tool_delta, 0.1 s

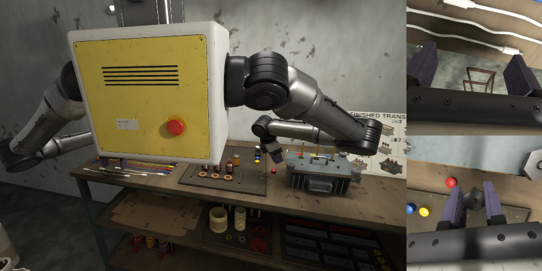R 314 457 804, 44 90 1, 3 0 -100, 27. L -463 513 886, 0 100 0, 98 0 -22, 94. Base. Camera 573, -1 38 92, 100 4 0

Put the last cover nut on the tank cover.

R536479482500500500474 L500500500 B500500500
